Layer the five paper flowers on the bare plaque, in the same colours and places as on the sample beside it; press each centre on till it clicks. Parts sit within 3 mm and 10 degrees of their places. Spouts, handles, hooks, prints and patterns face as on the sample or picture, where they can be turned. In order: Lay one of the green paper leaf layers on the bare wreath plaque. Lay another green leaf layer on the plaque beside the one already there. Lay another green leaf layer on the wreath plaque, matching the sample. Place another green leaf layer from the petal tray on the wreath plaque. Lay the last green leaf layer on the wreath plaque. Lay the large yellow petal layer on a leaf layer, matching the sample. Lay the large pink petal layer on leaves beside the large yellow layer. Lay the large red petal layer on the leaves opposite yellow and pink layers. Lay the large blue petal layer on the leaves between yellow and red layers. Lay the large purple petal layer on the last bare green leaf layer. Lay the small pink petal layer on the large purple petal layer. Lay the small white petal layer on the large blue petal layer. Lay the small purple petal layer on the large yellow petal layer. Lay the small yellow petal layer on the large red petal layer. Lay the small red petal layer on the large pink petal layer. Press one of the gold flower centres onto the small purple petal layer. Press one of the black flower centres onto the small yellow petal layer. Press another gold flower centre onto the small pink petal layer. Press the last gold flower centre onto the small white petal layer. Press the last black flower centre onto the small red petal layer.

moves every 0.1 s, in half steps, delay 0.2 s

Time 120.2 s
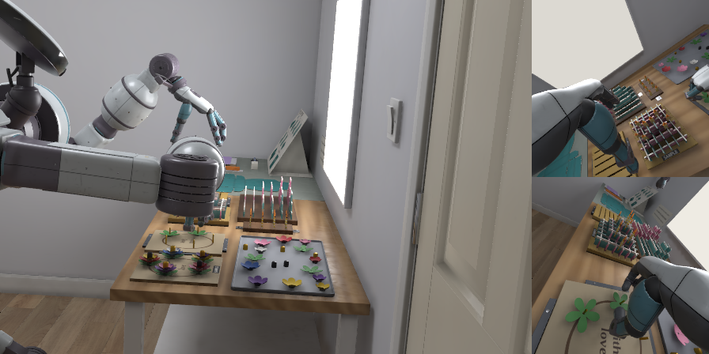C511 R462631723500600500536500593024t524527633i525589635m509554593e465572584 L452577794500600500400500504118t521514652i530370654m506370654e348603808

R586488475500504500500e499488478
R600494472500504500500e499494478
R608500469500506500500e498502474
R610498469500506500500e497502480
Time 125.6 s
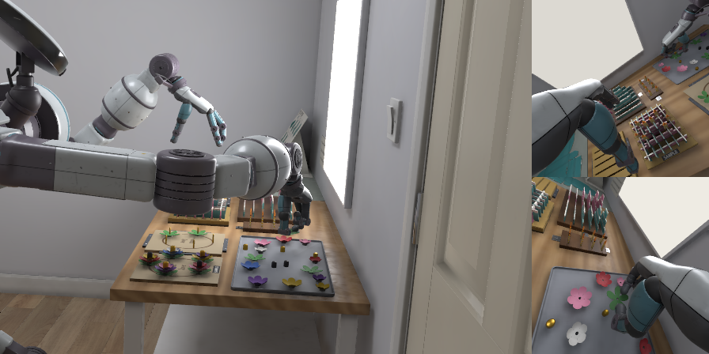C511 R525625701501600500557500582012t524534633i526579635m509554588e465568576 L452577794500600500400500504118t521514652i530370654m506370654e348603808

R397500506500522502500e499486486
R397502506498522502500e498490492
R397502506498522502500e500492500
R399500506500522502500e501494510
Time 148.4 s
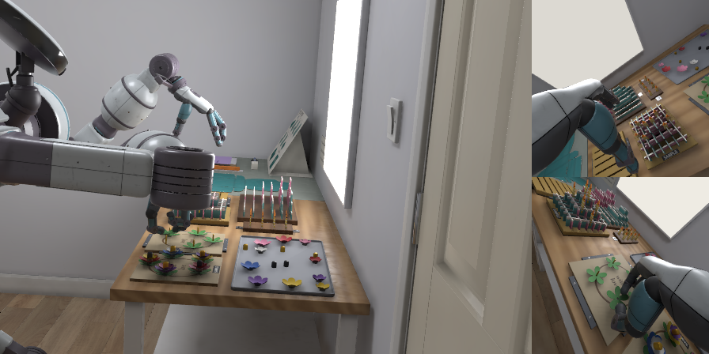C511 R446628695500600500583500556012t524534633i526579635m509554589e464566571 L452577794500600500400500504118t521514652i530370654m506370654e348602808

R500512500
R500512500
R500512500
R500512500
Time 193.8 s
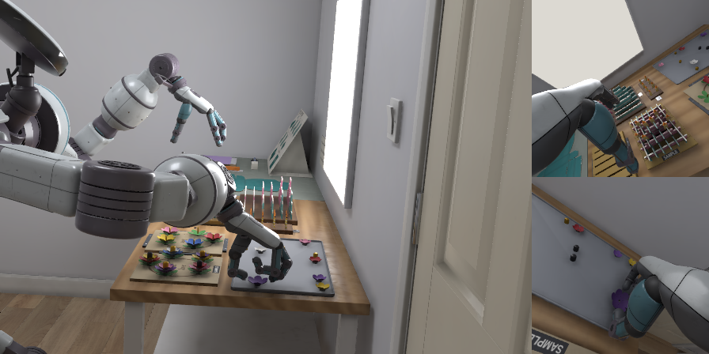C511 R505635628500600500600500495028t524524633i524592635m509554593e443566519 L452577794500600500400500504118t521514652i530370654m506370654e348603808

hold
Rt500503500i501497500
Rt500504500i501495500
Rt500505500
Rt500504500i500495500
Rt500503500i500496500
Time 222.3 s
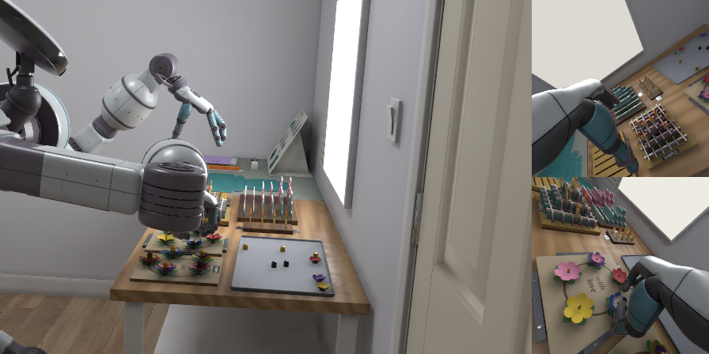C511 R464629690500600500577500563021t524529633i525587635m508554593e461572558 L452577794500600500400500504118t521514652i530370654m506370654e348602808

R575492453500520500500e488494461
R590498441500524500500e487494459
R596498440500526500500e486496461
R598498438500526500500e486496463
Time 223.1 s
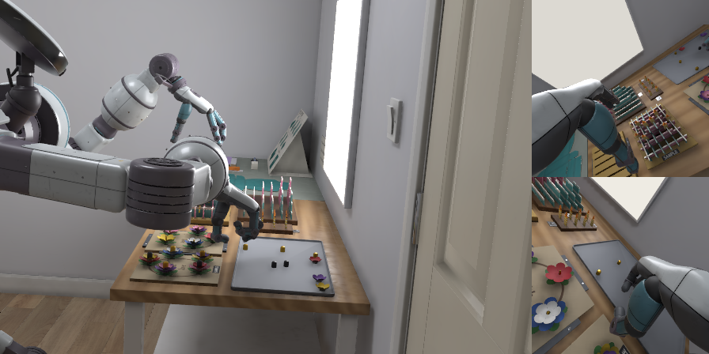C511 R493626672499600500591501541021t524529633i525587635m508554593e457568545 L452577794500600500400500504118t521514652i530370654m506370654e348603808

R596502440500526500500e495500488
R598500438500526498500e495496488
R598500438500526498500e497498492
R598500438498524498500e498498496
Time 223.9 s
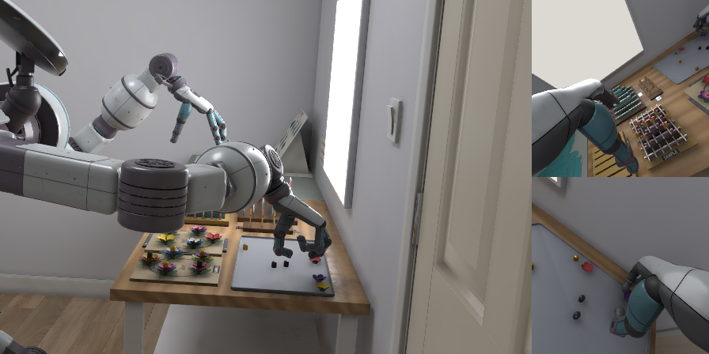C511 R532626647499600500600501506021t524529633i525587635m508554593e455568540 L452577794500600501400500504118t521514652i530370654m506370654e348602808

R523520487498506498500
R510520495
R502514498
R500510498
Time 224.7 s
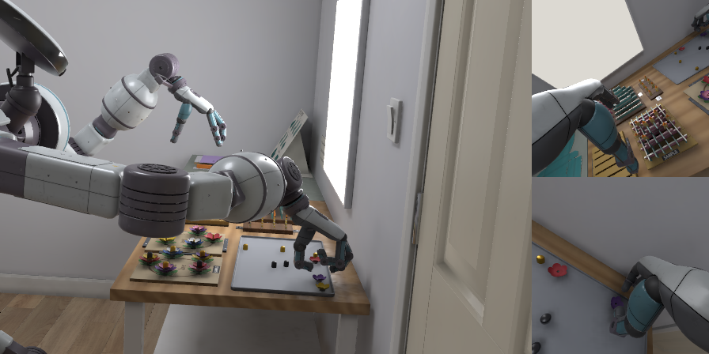C511 R542631640500600500600500497021t524529633i525587635m508554593e455570541 L452577794500600501400500504118t521514652i530370654m506370654e348603808

R498504500
R498510500
R498518500500502500500
R500520500
R500516500
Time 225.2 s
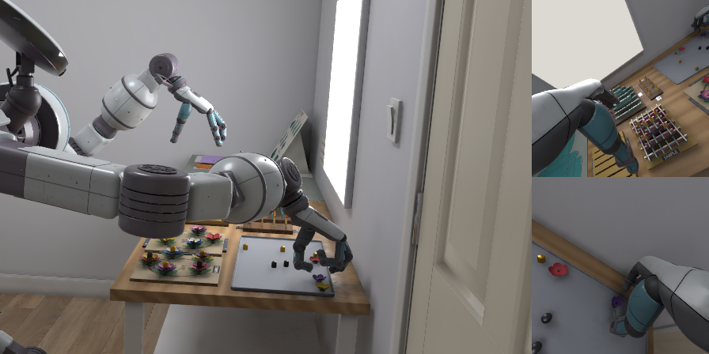C511 R542632640500600500600500497021t524529633i525587635m508554593e455571541 L452577794500600500400500504118t521514652i530370654m506370654e348603808

R500510500
hold
hold
hold
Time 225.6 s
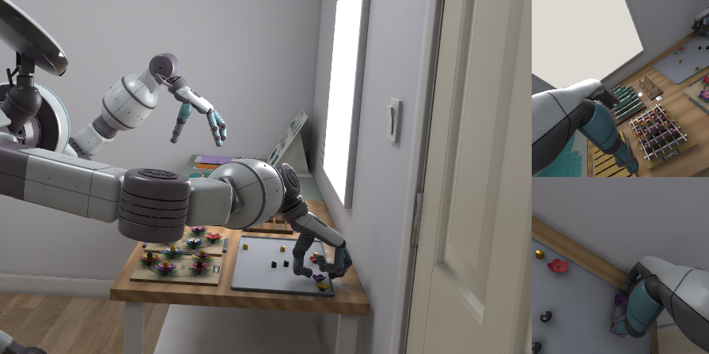C511 R542635640500600500600500496021t524529633i525587635m508554593e455573542 L453577794500600500400500504118t521514652i530370654m506370654e348603808

Rt500504500i500497500
Rt500505500i501495500
hold
Rt500503500i501495500
hold
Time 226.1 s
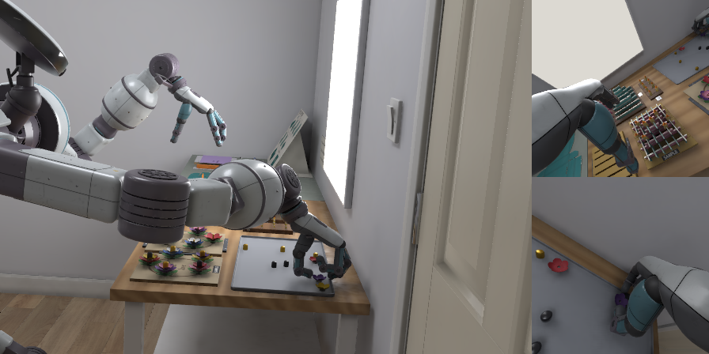C511 R542635640500600500600500496016t524532633i525584635m508554593e455573542 L452577794500600500400500504118t521514652i530370654m506370654e348603808

hold
Rt500498500i500499500m500500499
Rm500500498
Rt500500499m500500497
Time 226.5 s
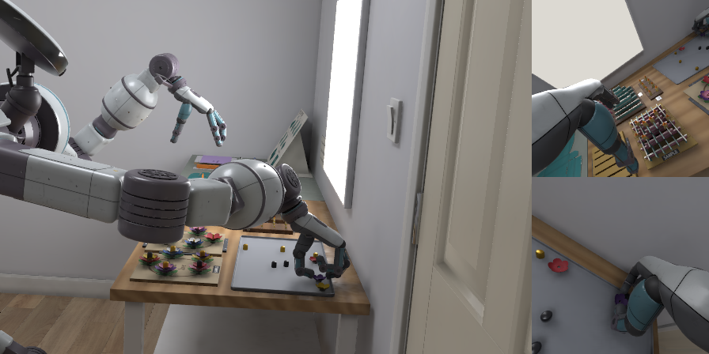C511 R542635640500600500600500496012t524534634i526580635m508554593e455573542 L452577794500600500400500504118t521514652i530370654m506370654e348603808

Ri500499500m500500497
hold
Rt500501500
Ri500498499m500500499
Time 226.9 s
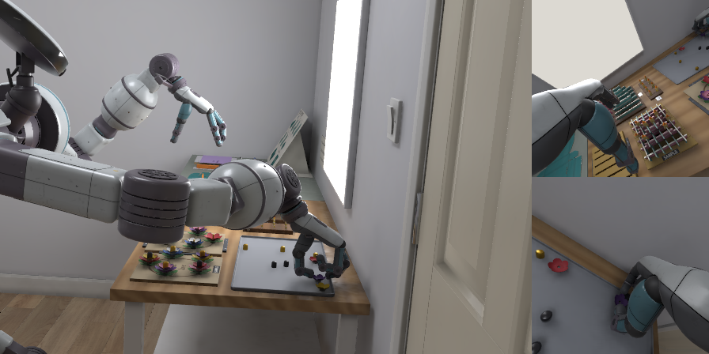C511 R542635640500600500600500496013t524533633i526580635m508554590e455573542 L452577794500600500400500504118t521514652i530370654m506370654e348603808

hold
hold
R500498500i500499500
R500496500
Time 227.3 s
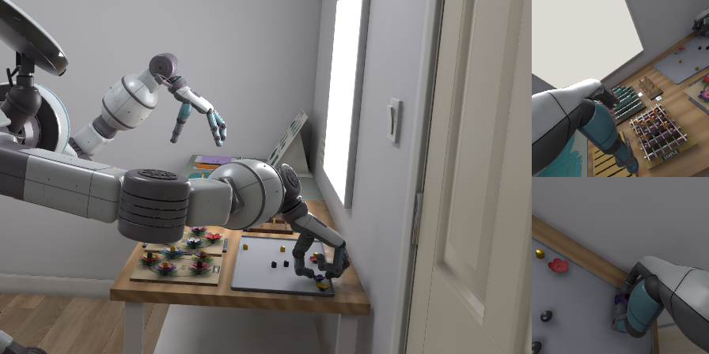C511 R542635640500600500600500496012t524534633i526579635m508554588e455573542 L452577794500600500400500504118t521514652i530370654m506370654e348603808

R500494500
R500484500t500501500i500499500
R500470502
R494454504500498500500e502472500
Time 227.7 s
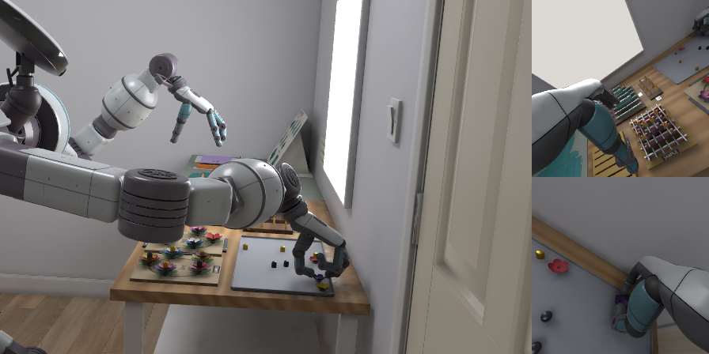C511 R542635640500600500600500496012t524534633i526579635m508554588e455573541 L452577794500600500400500504118t521514652i530370654m506370654e348603808

R483450509500496500500i500498499e500470496
R458460523500490500500t500501499e497476490
R434478538500486502500e497488492
R417490549500482502500e497494492
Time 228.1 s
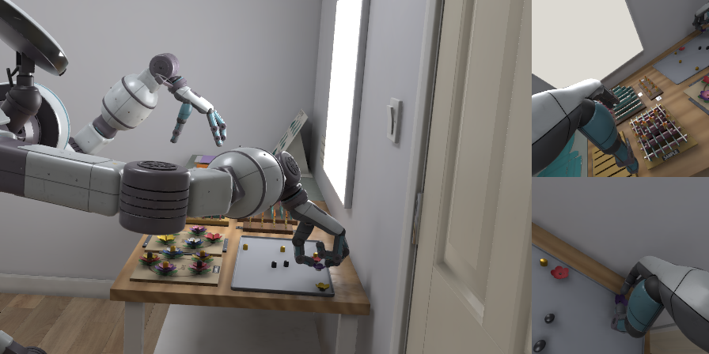C511 R540627641501600500600499498011t524534633i526579635m508554588e455568541 L453577794500600500400500504118t521514652i530370654m506370654e348602808

R409496552500478500500e498500496
R402502556500478500500e500502500
R402500556500478502500e502500504
R402500558500478502500e504500506
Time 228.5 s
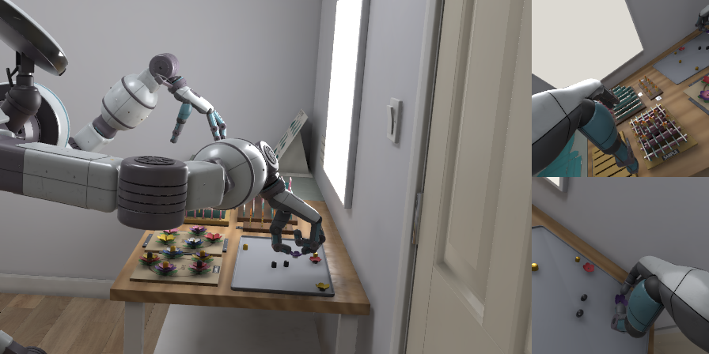C511 R525624650501600500600499510011t524534633i526579635m508554588e455567539 L452577794500600500400500504118t521514652i530370654m506370654e348603808

R404500556500478502500e505502510
R402502556500478502500e507502516
R402500556500478502500e509502521
R402500556500478502500e510502525
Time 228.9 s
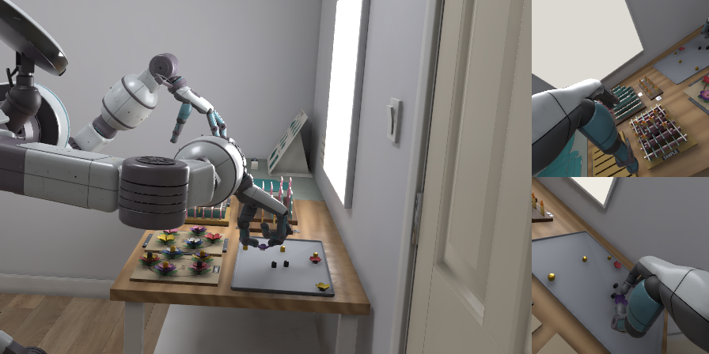C511 R505623661501600500597499525011t524534633i526579635m508554588e455567541 L452577794500600500400500504118t521514652i530370654m506370654e348603808

R404500556500478502500e512502529
R404500556500478502500e514502535
R404500556500476502500e514502539
R404500556500476502500e515502543
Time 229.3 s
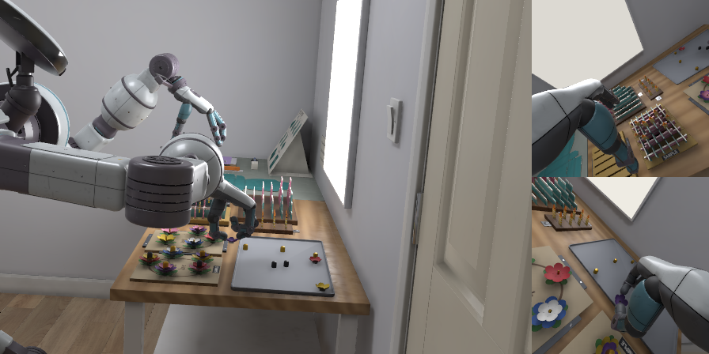C511 R486623673501600500592499539011t524534633i526579635m508554588e457567546 L452577794500600500400500504118t521514652i530370654m506370654e348602808

R404500556500478502500e515500547
R402502554500478502500e515502553
R404500554502478502500e512502559
R413504549502480502500e513506553
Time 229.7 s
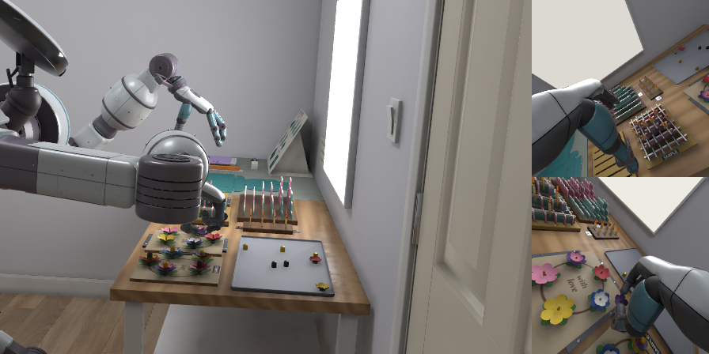C511 R466624684500600500585500553011t524534633i526579635m508554588e461568555 L452577794500600501400500504118t521514652i530370654m506370654e348603808

R427504542500484500500
R450508529500488500500
R469510520
R485510509502496502500
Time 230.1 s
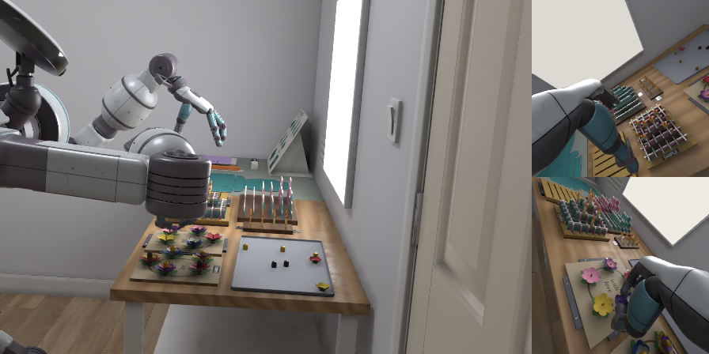C511 R449624694500600500577500564011t524534633i526579635m508554588e463568566 L452577794500600501400500504118t521514652i530370654m506370654e348603808

R492510503
hold
R500504500
hold
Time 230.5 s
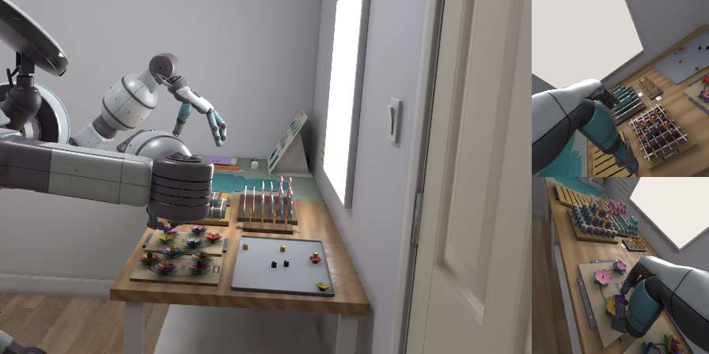C511 R444626697500600500574500567011t524534633i526579635m508554588e464570569 L452577794500600501400500504118t521514652i530370654m506370654e348603808

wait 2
R500502500500498500500
R500504500500496500500
R502506500500496500500
R502506500
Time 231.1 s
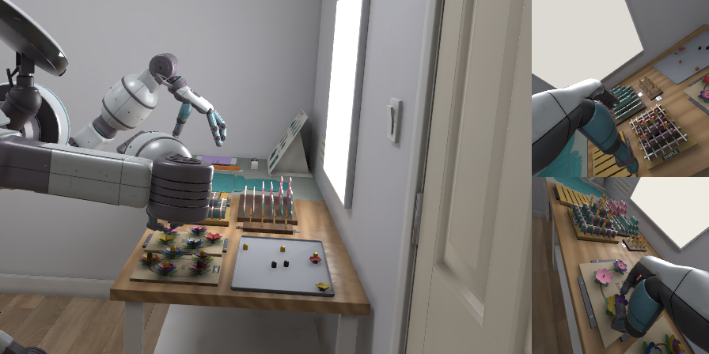C511 R444627697500600501574500568011t524534633i526579635m508554588e464571569 L452577794500600500400500504118t521514652i530370654m506370654e348603808

R500506500
R498508500
R500510500
R500510500
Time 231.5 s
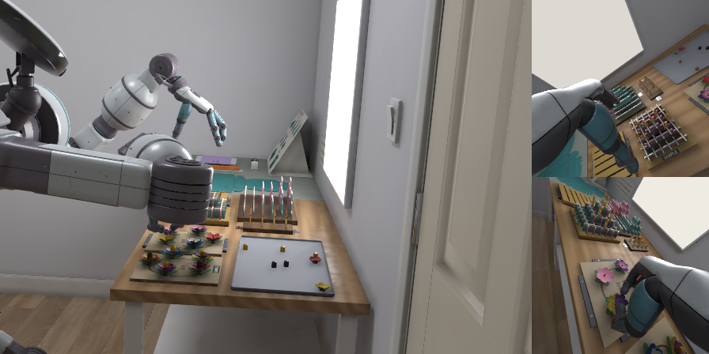C511 R445628697500600500573500569011t524534633i526579635m508554588e463571568 L452577794500600500400500504118t521514652i530370654m506370654e348603808

R500508500
R500508500
R500506500
hold
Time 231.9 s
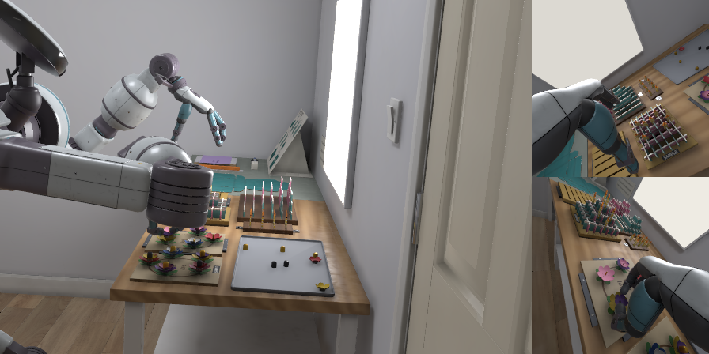C511 R444630697500600500573500569011t524534633i526579635m508554588e463573568 L452577794500600500400500504118t521514652i530370654m506370654e348603808

hold
Rt500501500
Rt500501500i500499500
Rt500499500i500501500
hold
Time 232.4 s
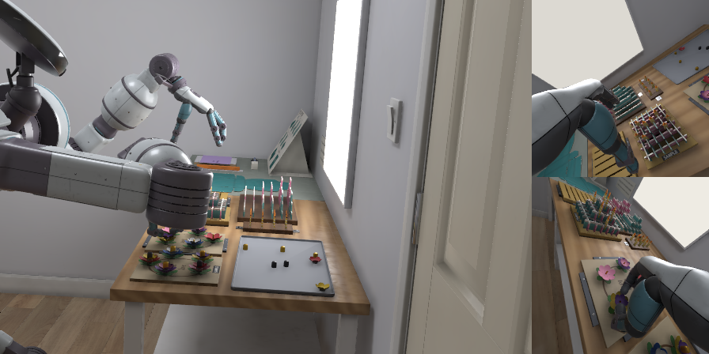C511 R444630697500600501573500569011t524534633i526579635m508554588e463573568 L452577794500600500400500504118t521514652i530370654m506370654e348603808

Rt500498500i500502500
Rt500496500i499505500m500500502
Rt500495500i499507500m500500503
Rt500497500m500500504
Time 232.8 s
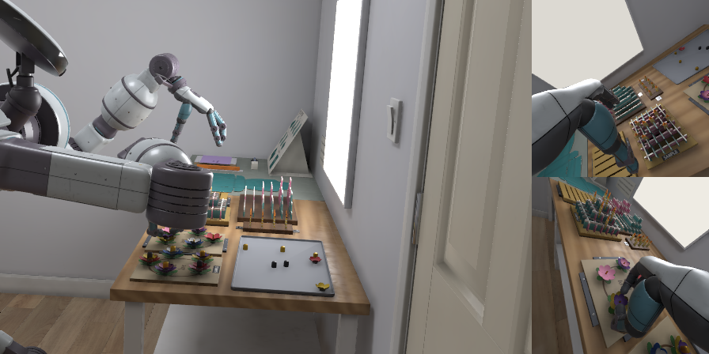C511 R444630697500600501573500569013t524533633i526580635m508554588e463573568 L452577794500600500400500504118t521514652i530370654m506370654e348603808

hold
hold
hold
Rm500500501
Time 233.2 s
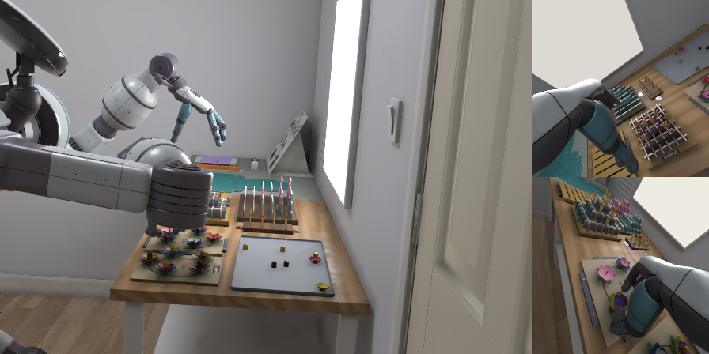C511 R445630697500600501573500569021t524529633i525587635m508554592e463573568 L452577794500600500400500504118t521514652i530370654m506370654e348603808

R500498500
R500494500e500486504
R502488500
R506480496
R515478489
R538482472500502500500
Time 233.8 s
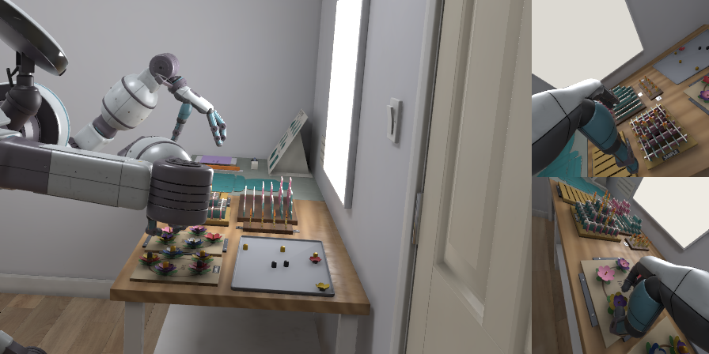C511 R445629697500600500573500569021t524529633i525587635m508554593e463571568 L453577794500600501400500504118t521514652i530370654m506370654e348602808

R559490458500506500500
R578496443500508500500e483490427
R586498439500506500500e479488423
R590498435500506500500e477488426
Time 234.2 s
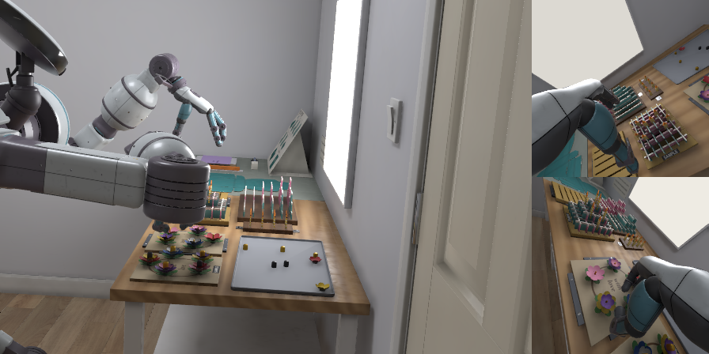C511 R451626692500600500574500568021t524529633i525587635m508554593e462570561 L452577794500600500400500504118t521514652i530370654m506370654e348603808

R590500435500506500500
R590500435500508500500
R590500435500508500500e474496438
R588500435500508498500e475492446
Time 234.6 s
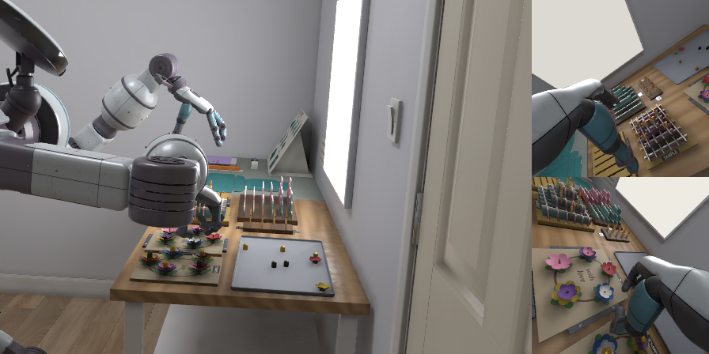C511 R469625679500600500577500564021t524529633i525587635m508554593e458568546 L452577794500600500400500504118t521514652i530370654m506370654e348603808

R590498435500506498500
R588500437500506500500
R590500437500508500500e480496463
R588502437500508500500e482494467
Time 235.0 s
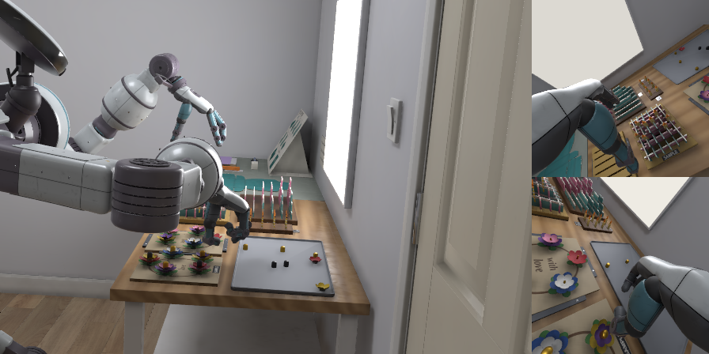C511 R487625666500600500580500560021t524529633i525587635m508554593e452567535 L452577794500600500400500504118t521514652i530370654m506370654e348603808

R588500435500508498500e484496473
R588498435500506498500e485500477
R588500435500506498500e487498479
R590500435500508500500
